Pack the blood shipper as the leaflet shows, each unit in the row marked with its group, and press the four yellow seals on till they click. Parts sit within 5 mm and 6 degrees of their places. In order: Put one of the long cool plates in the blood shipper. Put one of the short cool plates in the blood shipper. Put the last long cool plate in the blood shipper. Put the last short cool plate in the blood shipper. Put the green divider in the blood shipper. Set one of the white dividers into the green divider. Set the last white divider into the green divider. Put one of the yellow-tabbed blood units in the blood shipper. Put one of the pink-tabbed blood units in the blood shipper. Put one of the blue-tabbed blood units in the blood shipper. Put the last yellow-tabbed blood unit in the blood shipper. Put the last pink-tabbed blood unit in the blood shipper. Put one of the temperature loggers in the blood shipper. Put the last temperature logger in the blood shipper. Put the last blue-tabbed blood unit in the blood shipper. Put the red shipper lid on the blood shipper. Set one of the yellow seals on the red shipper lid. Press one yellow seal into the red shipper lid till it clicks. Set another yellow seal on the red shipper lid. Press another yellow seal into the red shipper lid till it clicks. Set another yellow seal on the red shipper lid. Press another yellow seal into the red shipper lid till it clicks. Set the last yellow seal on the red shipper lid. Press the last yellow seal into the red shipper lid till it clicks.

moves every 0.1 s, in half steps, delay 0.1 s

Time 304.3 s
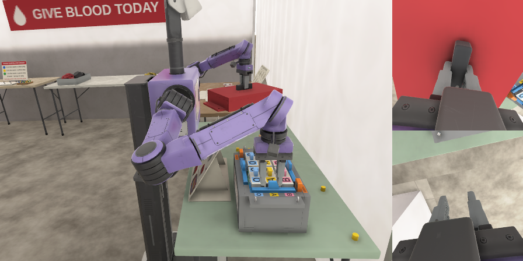C521 R548603414500600500600500492036e469576401 L566582630500600501538501408023e497558667

L526498385498548499500
L522500384500548500500
L522500386500546500500
L520498385500546500500
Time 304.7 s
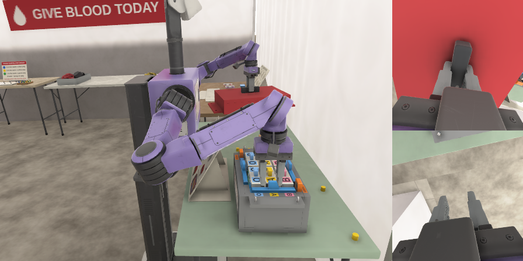C521 R548603414500600500600500492036e469576401 L570583610500600501510501400023e512557663

L520498385498546499500
L520498385500548500500
L518498384500548500500e589502437
L517498386500548500500e589506427
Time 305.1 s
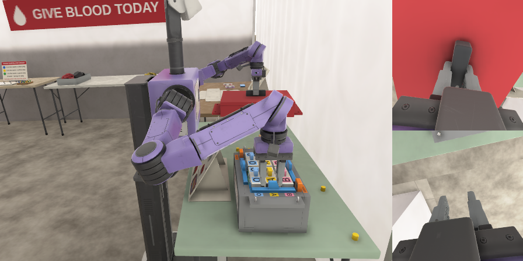C521 R548603414500600500600500492036e469576401 L574583590500600500481500402023e527556654

L513500384498548499500
L510500383498546499500
L505498383500546500500
L501498383500546500500
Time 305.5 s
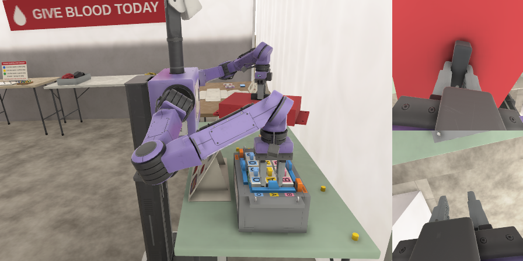C521 R548603414500600500600500492036e469576401 L576583568500600500451500413023e545557638

L499498383500548500500
L494498383498548499500
L492498384500548500500
L487498384500546500500
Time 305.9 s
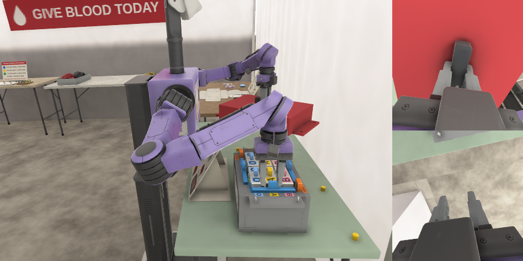C521 R548603414500600500600500492036e469576401 L576583550500600501430500429023e552556625

L485498385500546500500
L480498386498546499500
L478500387498546499500
L476502386498548499500
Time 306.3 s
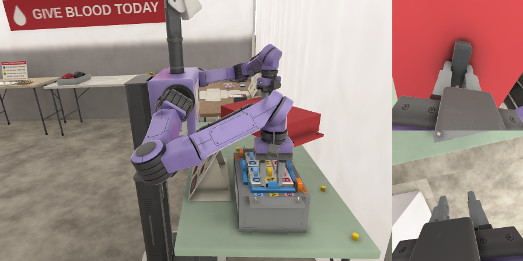C521 R548603414500600500600500492036e469576401 L573584530500600501413500451023e558555608

L478504387501548498500
L478508387500546500500
L479516389500546500500e490506394
L479526398498544499500
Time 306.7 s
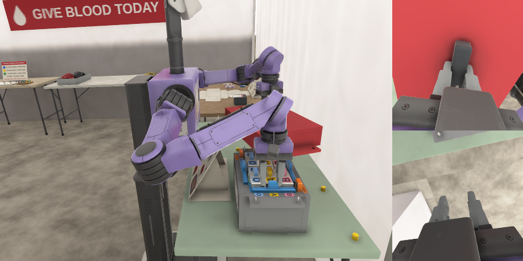C521 R548603414500600500600500492036e469576401 L569585510500600501402500479023e559556589

L483538415498540499500
L488554441498528499500
L495568465500518500500e489560469
L499576487e493564486
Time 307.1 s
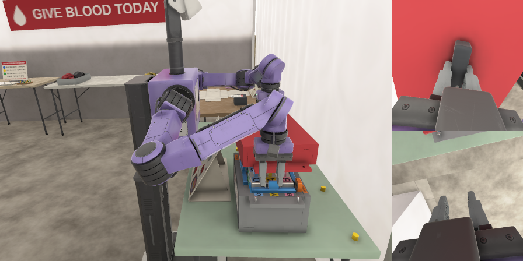C521 R548603413500600500600500492036e469576401 L566591494500600500400500503023e556560574

L501572498
L501550503
L501524503
hold
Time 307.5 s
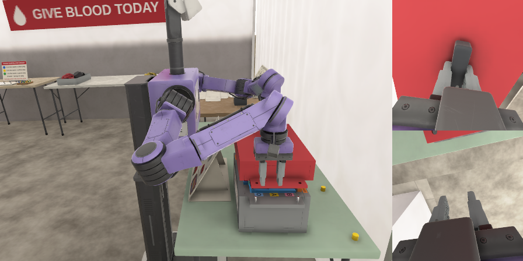C521 R548603414500600500600500492036e469577401 L565603492500600500400500507023e555570573

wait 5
L499496502
hold
hold
L499510502498502499500
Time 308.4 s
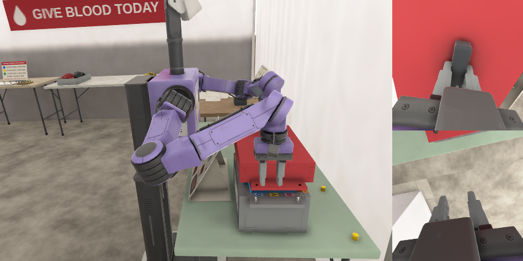C521 R548603414500600500600500492036e469577401 L566604493500600500400500507023e555571573

L497524503
L497536503498502499500
L497542503e493538501
L497542501
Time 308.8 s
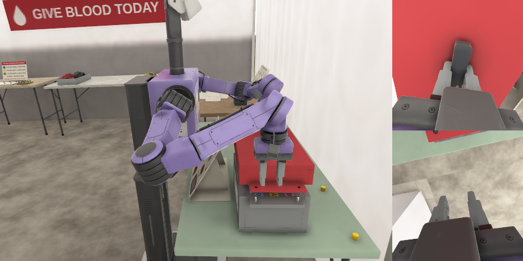C521 R548603414500600500600500492036e469576401 L565609493500600499400500508023e555575574

L497542501
L500538500
L499536502
L499524502
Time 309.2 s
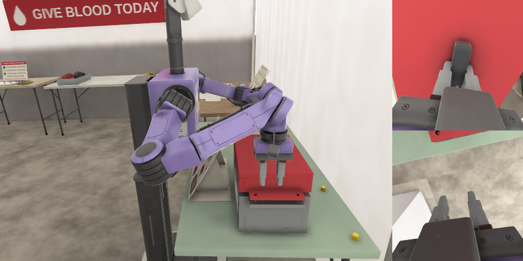C521 R548603414500600500600500492036e469576401 L565616493500600499400500508023e554580575

hold
hold
hold
L500500500500502500522
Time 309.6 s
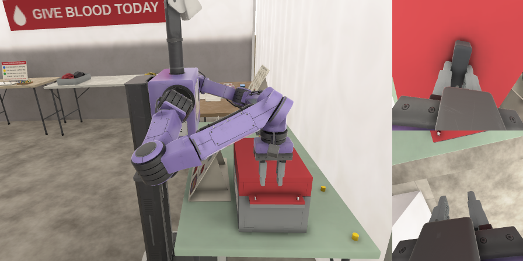C521 R548603414500600500600500492036e469576401 L565619493500600499400500507023e553582575

hold
hold
hold
L499486502
L499458502e506476500
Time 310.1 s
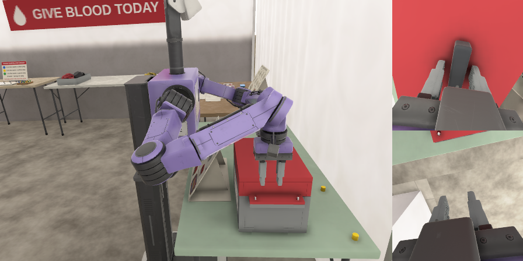C521 R548603414500600500600500492036e469576401 L565619493500600499400500508045e553582574

L501432503e510458498
L498416504e512446498
L500422520e515444515
L501442546e517462542
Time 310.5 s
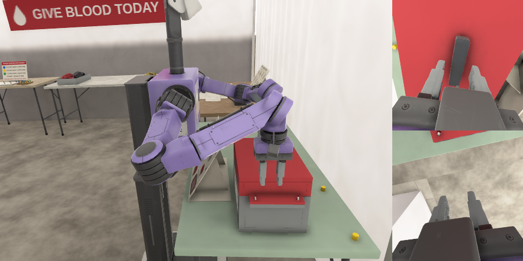C521 R548603414500600500600500492036e469576401 L565608493500600499400500508045e555573575

L505472578500498500500e518486577
L506502606e515508606
L508524627500498500496e507526620
L507542635502500501500e495538626
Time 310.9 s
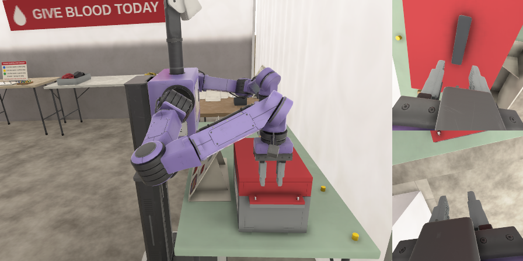C521 R548604414500600500600500492036e469576401 L566602504501600499400501508045e558572585

L507550635e483544629
L506554632e471546627
L504554632e459548624
L505556634e448546621
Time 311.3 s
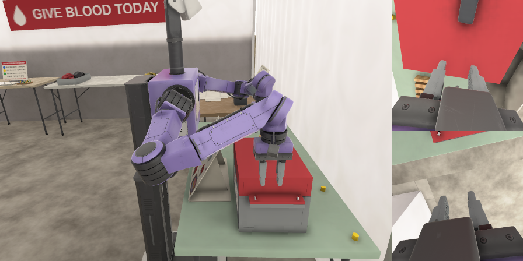C521 R548603414500600500600500492036e469576401 L567611529501600499400501508041e554581612

L505556634502498501500e436546617
L505556634e427540613
L505556634e419534607
L505556634e412524602
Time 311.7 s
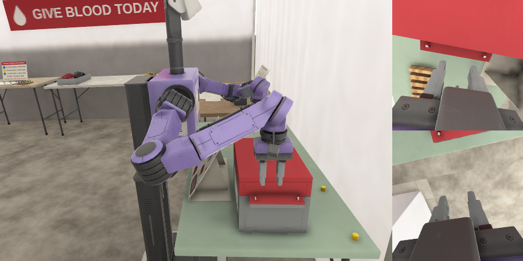C521 R548603414500600500600500492036e469576401 L568619549501600499400501507041e546587628

L505556634e409504599
L506554632e409486594
L506554632e411462589
L506554630502500501500e414448581
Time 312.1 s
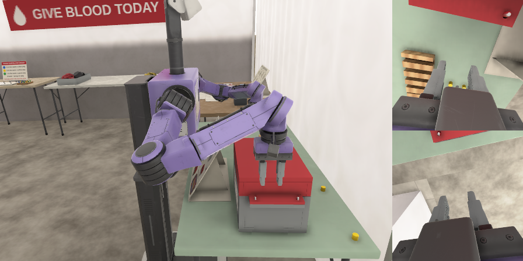C521 R548603414500600500600500492036e469576401 L569628572501600499400501507041e530589645

L506552630e417444569
L506552630502498501500
L506556630
L505560628
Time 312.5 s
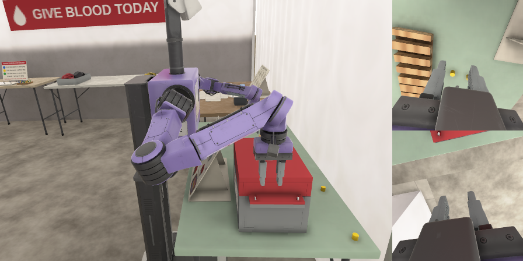C521 R548603414500600500600500492036e469576401 L571638594500600500400500507041e516580658

L507568620
L505574608
L503582586
L502588557
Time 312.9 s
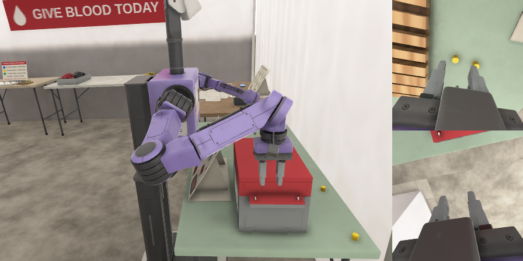C521 R548603414500600500600500492036e469576401 L572649615500600500400500506041e506574663

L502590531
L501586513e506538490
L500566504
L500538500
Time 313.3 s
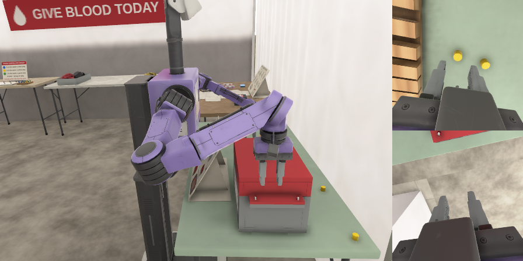C521 R548603414500600500600500492036e469576401 L572666623500600500400500506041e506578662

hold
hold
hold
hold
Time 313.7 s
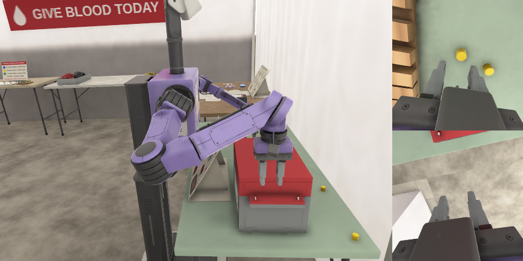C521 R548603414500600500600500492036e469576401 L572669623500600500400500506041e507579662

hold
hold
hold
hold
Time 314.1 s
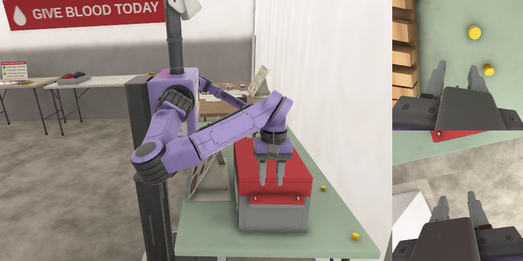C521 R548603414500600500600500492036e469576401 L572669623500600500400500506041e507579662

L492504482
L486510462
L478516439
L475520431
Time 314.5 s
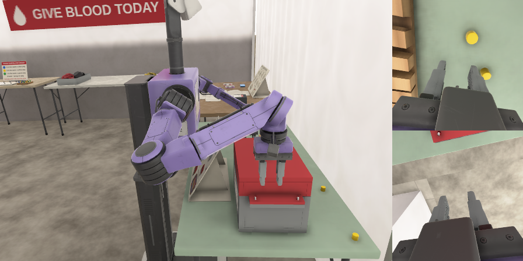C521 R548603414500600500600500492036e469576401 L571670619500600500400500506041e507580662

L476526434
L481532447
L488534467e505530487
L495534487e502526490
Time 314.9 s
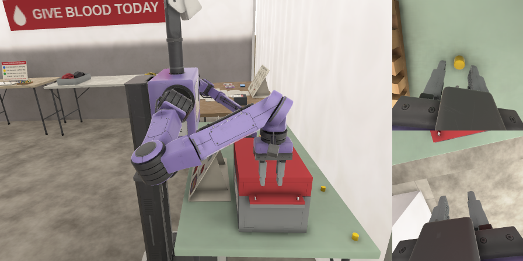C521 R548603414500600500600500492036e469576401 L567676608500600500400500506041e510586659

L497524497
L500514500
hold
hold
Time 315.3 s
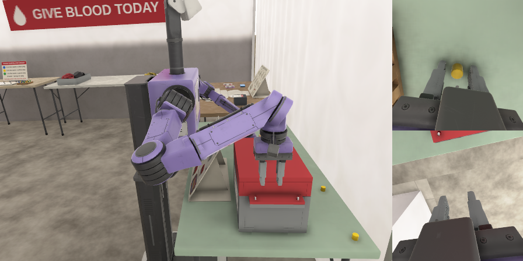C521 R548603414500600500600500492036e469576401 L567679608500600500400500506041e510588658

hold
L500500500500500500460
L500500500500500500460
L500502500500500500476
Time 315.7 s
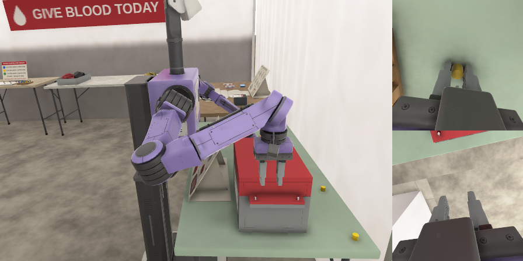C521 R548603414500600500600500492036e469576401 L567679608500600500400500506019e510588658

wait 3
L500490500
L500476500
L500454500
L500436496
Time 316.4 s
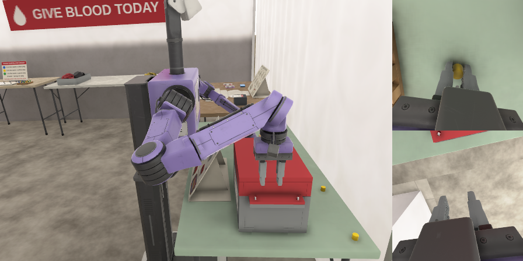C521 R548603414500600500600500492036e469576401 L567678608500600500400500506019e510587658

L506422481
L512416460
L521416435e530510484
L526418416e545526471
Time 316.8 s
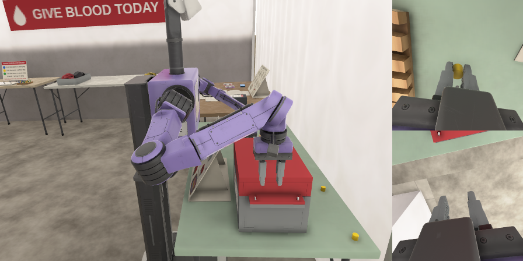C521 R548603414500600500600500492036e469576401 L567665605500600500400500506019e510583660

L530422402e560532460
L533426395e573532448
L534432391500502500500e581528441
L535436389e585522431
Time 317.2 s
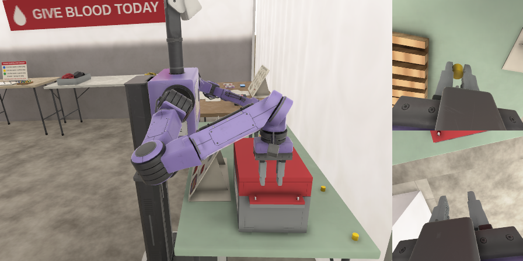C521 R548603414500600500600500492036e469576401 L572652589500600500400500506019e519587654

L535438389e585512425
L536438387e584504418
L536438387e581496415
L534440386e579488409
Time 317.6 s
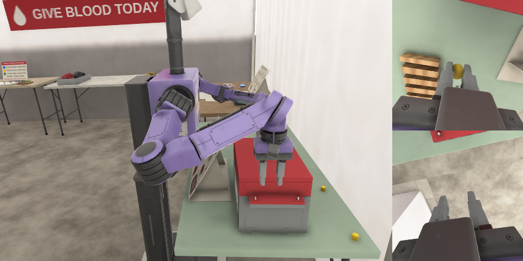C521 R548603414500600500600500492036e469576401 L578641570500600500400500507019e534590641

L533446390e571482408
L531454398e560480412
L526474418e541488426
L518494440e525500445
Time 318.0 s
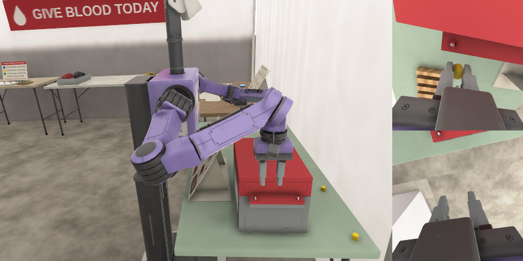C521 R548603414500600500600500492036e469576401 L584631551500600501400500507019e547588625

L509504467
L504506486
hold
hold
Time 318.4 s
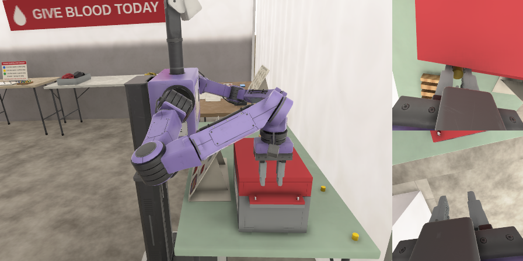C521 R548603414500600500600500492036e469576401 L586630543500600500400500507019e550588618

hold
L502510501
L501520503501502498500
L501524503
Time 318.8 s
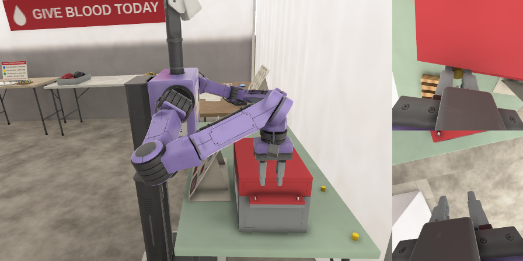C521 R548603414500600500600500492036e469576401 L587631543500600500400500507019e550588618

L499522502
L500520500
L500518500
L500512500
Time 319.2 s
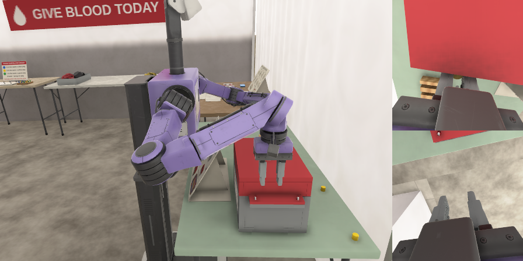C521 R548603414500600500600500492036e469576401 L587635543501600501400501508019e549590618

hold
hold
L500502500499500502512
hold
L500502500
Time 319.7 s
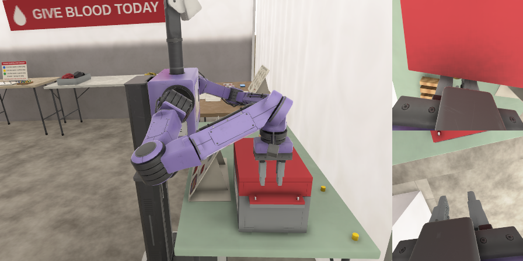C521 R548603414500600500600500492036e469577401 L587636543500600500400500508031e549590618

hold
L499498502
L499486502
L500476500e503494499
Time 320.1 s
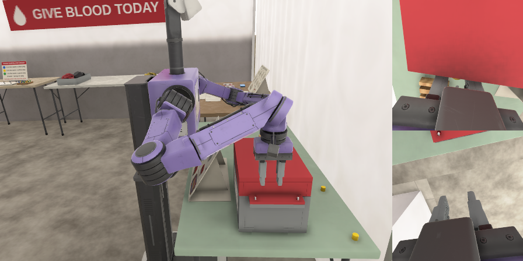C521 R548603414500600500600500492036e469576401 L587636543500600500400500508031e549590618

L500470500
L500472500
L499482502
hold
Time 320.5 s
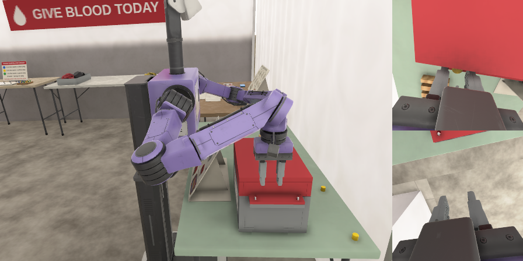C521 R548603414500600500600500492036e469576401 L587632543500600500400500508031e550589618

L499498502
hold
L499500502500500500469
hold
L500500500
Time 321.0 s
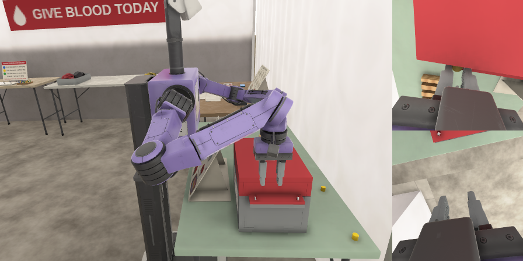C521 R548603414500600500600500492036e469576401 L587631544500600500400500508004e550588618

hold
L500504500
L500512500
L500520500
L500524500
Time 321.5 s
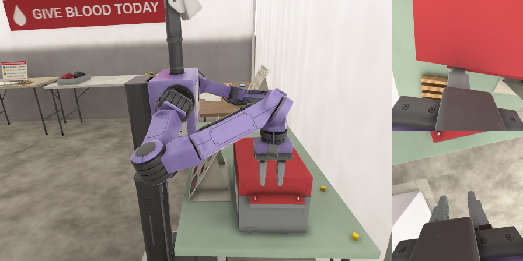C521 R548603414500600500600500492036e469576401 L587632543500600500400500508000e550588618

L499528502
L499532502
L499534502
hold
